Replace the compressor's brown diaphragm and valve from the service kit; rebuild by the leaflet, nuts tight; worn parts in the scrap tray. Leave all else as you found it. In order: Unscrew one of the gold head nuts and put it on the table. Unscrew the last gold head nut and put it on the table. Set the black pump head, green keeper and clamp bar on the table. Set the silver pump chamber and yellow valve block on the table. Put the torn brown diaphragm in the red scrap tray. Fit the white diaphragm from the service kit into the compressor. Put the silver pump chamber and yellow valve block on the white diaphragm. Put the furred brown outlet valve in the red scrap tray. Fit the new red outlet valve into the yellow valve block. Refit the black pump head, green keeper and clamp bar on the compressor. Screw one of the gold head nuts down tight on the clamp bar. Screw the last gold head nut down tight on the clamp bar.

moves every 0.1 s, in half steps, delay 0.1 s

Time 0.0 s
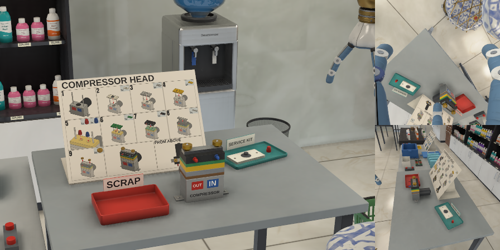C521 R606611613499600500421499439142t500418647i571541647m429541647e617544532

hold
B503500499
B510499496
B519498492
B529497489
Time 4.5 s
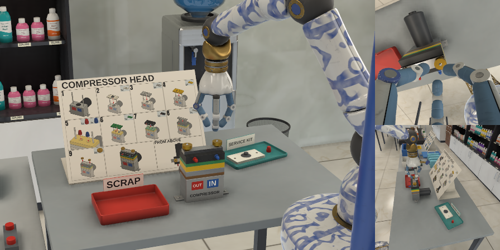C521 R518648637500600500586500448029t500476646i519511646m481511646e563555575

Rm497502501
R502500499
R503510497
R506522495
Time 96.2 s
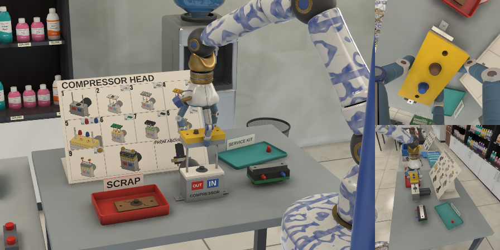C521 R509655636500600500471500596063t500453647i530520646m470520646e568558591

R500502500
R500506500
R501508498i498490498m503489498
R501508498
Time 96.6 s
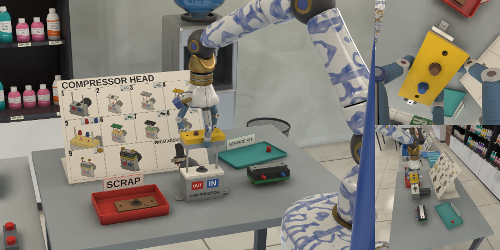C521 R509656636500600500471500596063t500453647i530520646m470520646e568559591

R500506500
R500506500
R500508500
R500508500
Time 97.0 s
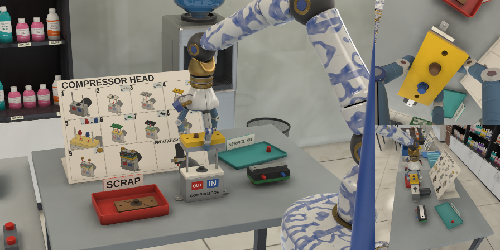C521 R509658636500600500471500596063t500453647i529519646m470519646e568559591

R500506500i500490498m502489498
R500498500
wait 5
R502498501
R501498502
hold
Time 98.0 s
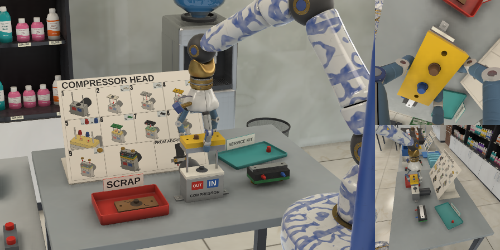C521 R509659636500600500471500596063t500452647i530519645m470519646e567559592

R499498502
R498498499
R497498497
R501498498
R505498497
R503498497
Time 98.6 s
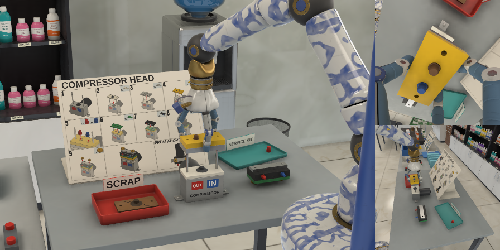C521 R509659636500600500471500596063t500452647i530519645m470519646e567559592

R501498496
R499500498
R500500500
hold
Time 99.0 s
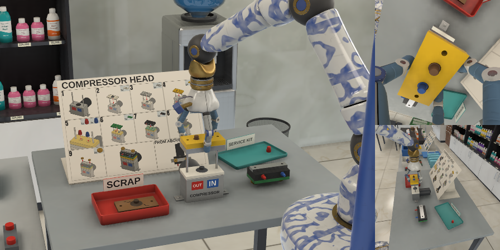C521 R509659636500600500471500596063t500452647i530519645m470519646e567559592

R500498500
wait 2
R500508500
R499520502
R499540502
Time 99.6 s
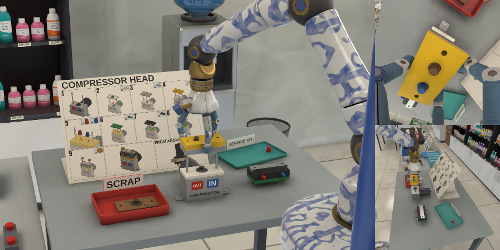C521 R509661636500600500471500596063t500452647i530519645m470519646e567560592

R502552501
R500554500
R501546498
R501534498
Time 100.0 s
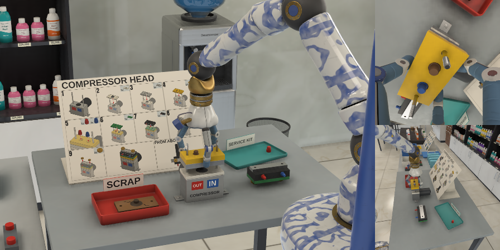C521 R509671636500600500471500596063t500452647i530519645m470519646e564563595

R502522501
R502510501
hold
hold
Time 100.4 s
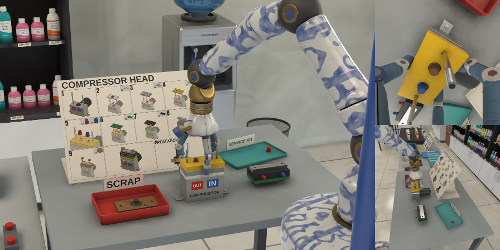C521 R509675636500600500471500596063t500452647i530519645m470519646e562565597

R500502500t500508499i499496500m502495499
Rt500499500i500499500m501500500
Ri501500500m499500500
Rt500499500i502501500m498501500
Rt500499500i503501500m497501500
Rt500498500i503501500m496501500
Rt500494500i512505501m488505501
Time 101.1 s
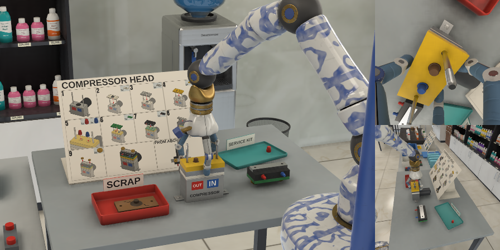C521 R509676636500600500471500596067t500450647i531520645m469521646e562565597

Rt500495500i512505501
Rt500499500i509504501m491503501
R500498500t500503500
R500494500t500504500i501500500
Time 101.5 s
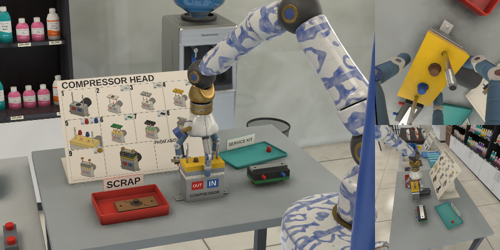C521 R509676636500600500471500596086t500445647i542525646m458525647e562565597

R500488500t500504500
R500478500t500502500
R500468500
R500466500
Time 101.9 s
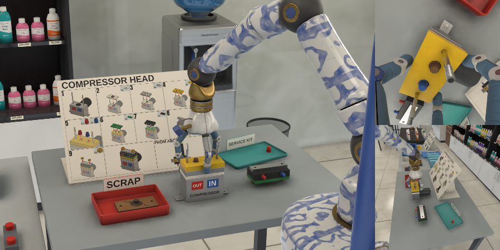C521 R509673636500600500471500596084t500450647i543525647m457525647e563564596

R500472500
R500484500
hold
R502498501
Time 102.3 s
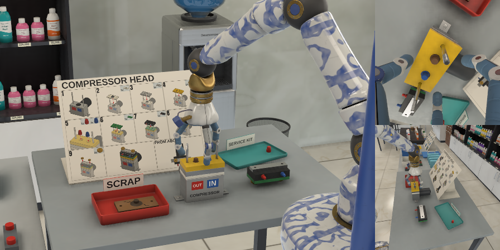C521 R509668636500600500471500596084t500450647i543525647m457525647e565562594

hold
hold
R499498498502502499500t500505500i495497500m505497500
Rt500511500i490494500m510495500
R497496495500504500500t500512500i490494500m510494500
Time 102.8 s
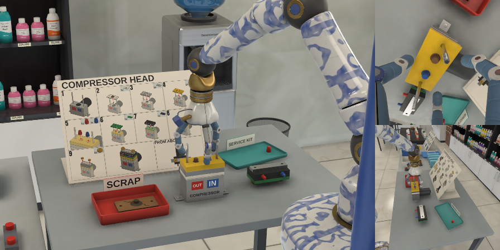C521 R509667636500600501472499596080t500452647i541524647m459524647e565562594

R497496495500506500500t500512500i490494500m511494500
R497496495500506500500t500512500i490494500m511494500
R497498495500504500500t500513500i490494500m511494500
R497498497500504500500t500513500i490494500m511494500
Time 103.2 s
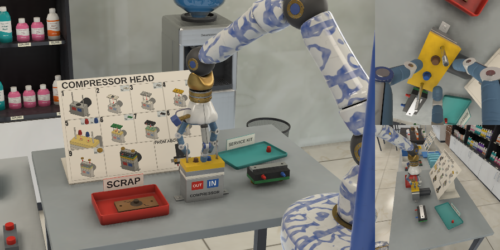C521 R509667635500600501476499597046t500469647i528516647m473516647e564561593

R497496497500506500500t500513500i489494500m511493500
R497496495500506500500t500506500i491495500m505497500
R497496495500504500500t500505500i495497500m505497500
R497496495500504500500t500502499i498499499m503498499
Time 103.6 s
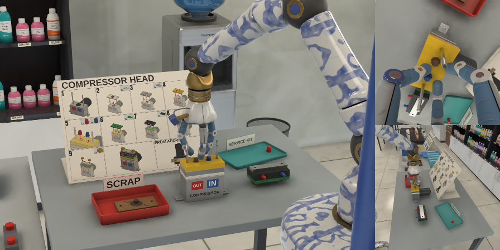C521 R508666634500600501479499598025t500480647i518510647m482511647e564561592

R497496495500506500500t500506498i495497497m508495497
R497498495500506500500t500501500i499499500m501499500
R497498495500504500500
R497496497499504502500t500498501
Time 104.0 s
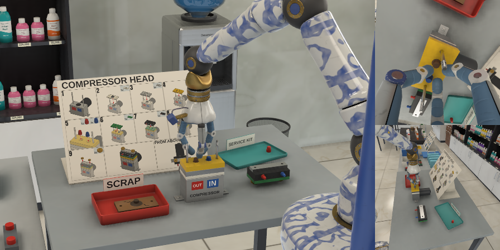C521 R508666633501600501483499598017t500484646i515508646m486508646e564561591

R497496497499506502500m499501500
R497496495500506500500t500499500
R497496495500506500500
R497502495500506500500
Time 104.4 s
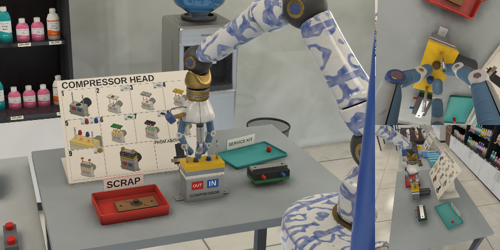C521 R507665632500600501486499599020t500482647i516509647m485509646e564561591

R497510495
R497516497500502500500
R498518499
R502514501
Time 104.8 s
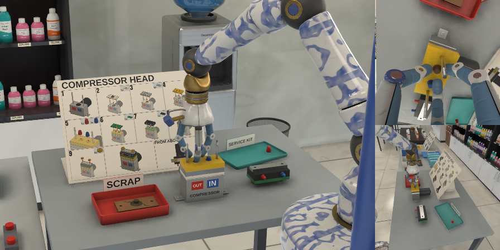C521 R506667631500600501489499599020t500482647i516509647m485509646e563561591

R502510501
R500504500
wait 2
Rt500505500i496498500m504498500
hold
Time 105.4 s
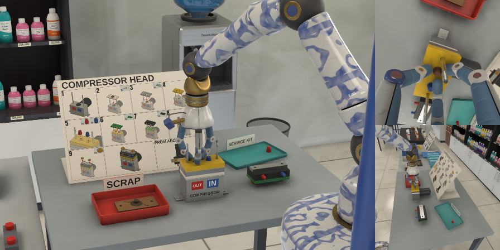C521 R506669631500600500489500599020t500482646i516509647m485509646e562562591

Ri496498500
Rt500505500i496498500m504497500
Ri496498500m504497500
Rt500499500i499500500m504497500
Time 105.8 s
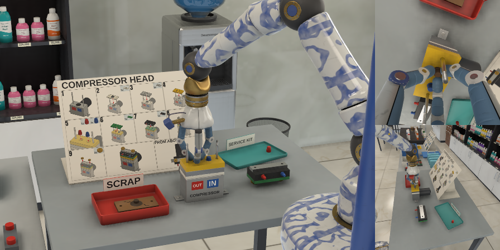C521 R506669631500600500489500599011t500487646i512507647m488507647e562562591

Rt500502499i496498498m503498498
Rt500506497i492496496m507496496
Ri493496496m506497496
hold
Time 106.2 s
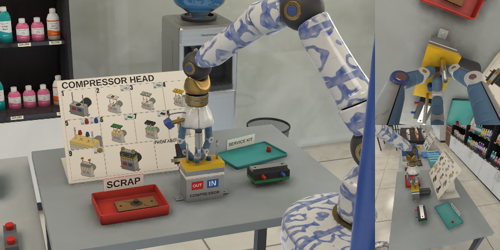C521 R506669631500600501489500599009t500488647i511506647m490506647e562562591

hold
R500488500t500505498
R500468500
R500438500
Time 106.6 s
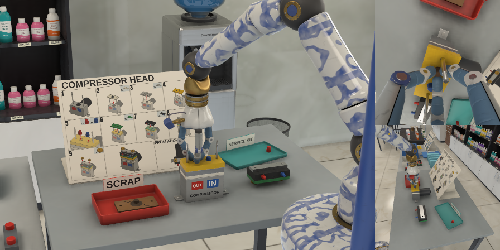C521 R506668631500600500489500599008t500489646i511506646m490506646e562562591

R502418501
R502422501
R500438500
R498466499499502498500
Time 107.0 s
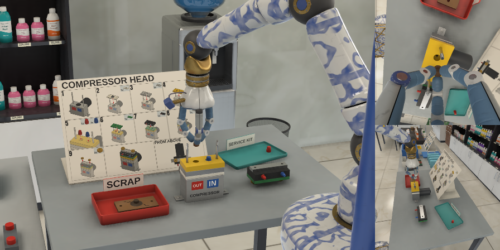C521 R506654631500600501489499599008t500488647i511506646m490506646e567557587

R490486497
R467498490500506500500
R441500480500508500500
R415504470500512500500
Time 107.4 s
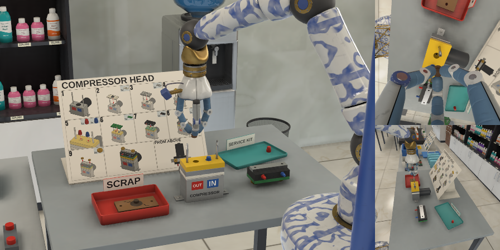C521 R503649630500600500491500600008t500488647i511506646m490506646e566558587

R398514465500516500500
R388538462501518502500
R384564461501518502500
R384586461499518502500
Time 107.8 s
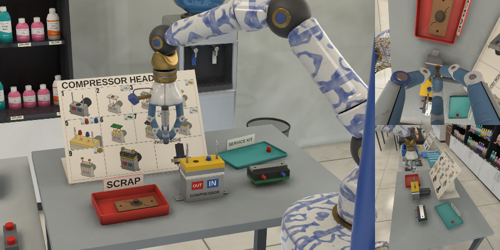C521 R483652624501600500501500600008t500488647i511506646m490506646e552567587

R386596462499516502500
R390586463501516502500
R398566465501516504500
R423538473502512507500
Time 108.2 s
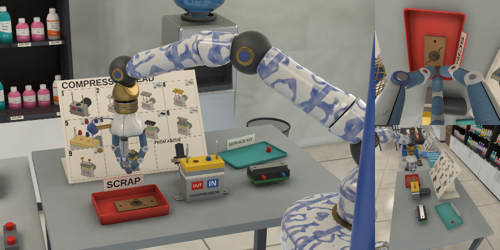C521 R460670616502600500514500599008t500488647i511506646m490506646e533589587

R451516483502506507500
R478502491
R492500498501502504500
hold
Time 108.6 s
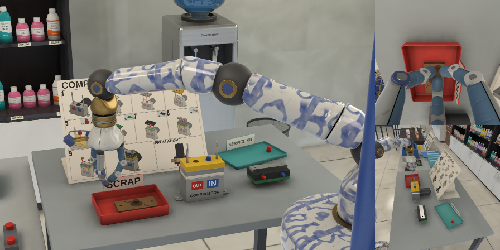C521 R448675611499600501519500598008t500488647i511506646m490506646e525603585

hold
R505510504499500498500
R509524505499500496500
R509546505
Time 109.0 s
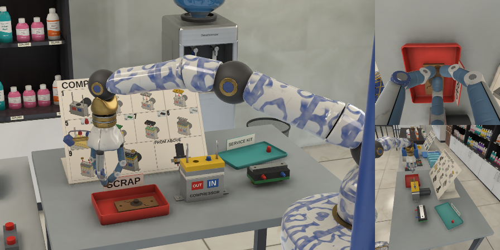C521 R449676611498600501520500598008t500488647i511506646m490506646e526602585

R506558502
R504560501t500505497i495495497
R500552500
R500536500
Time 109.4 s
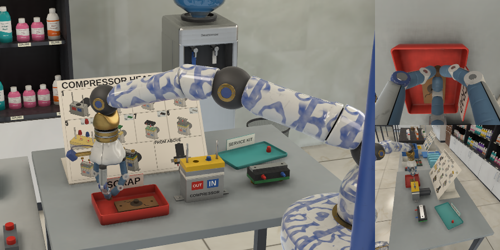C521 R450687612500600500520500598008t500488647i511506646m490506646e525606585

R500522500
R500510500
hold
hold
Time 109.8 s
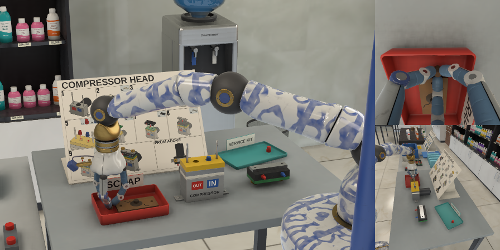C521 R450692612500600500520500598008t500488646i511505646m490506646e524608586

Rt500503499i497498499m502498499
Rt500499500i499500500m501500500
Ri501500500m499500500
Rt500498500i502501500m499501500
R500502500498500499500t500498500i502501500m498501500
Rt500497500i503501500m497502500
Rt500496500i504502500m495503500
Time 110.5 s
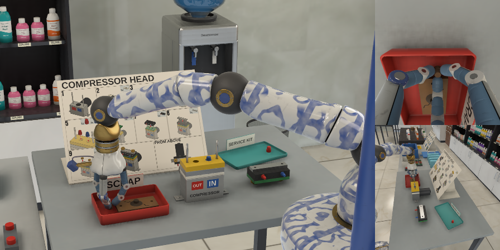C521 R450693612500600500520500598012t500486646i513507647m489507646e524609586

Rt500496500i503502500
Ri502502500
hold
R500492500i500501500m498501501
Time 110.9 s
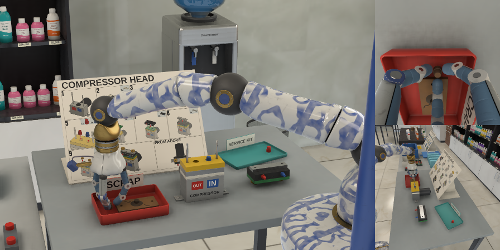C521 R450693612500600500520500598021t500481646i517509647m485509646e524609586

R500480500
R502456501
R502432501
R510414507500498500500
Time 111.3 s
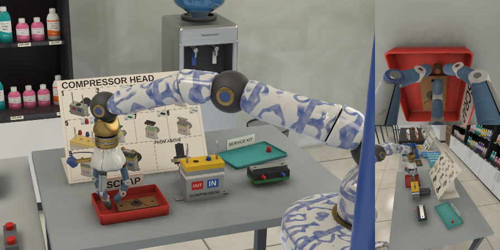C521 R450688612500600500520500598022t500481646i517509647m483510647e525607586

R523404515501496498500
R543400530501492498500
R565402547500488500500
R584410561500486500500
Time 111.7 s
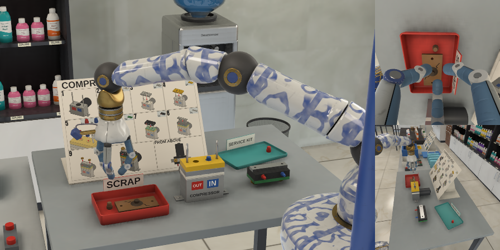C521 R456667617500600500516500599022t500481646i517509647m483510647e533589587

R591424565499486498500
R593448567499484498500e566440530
R592474569499482498500e564452532
R593490572501482498500
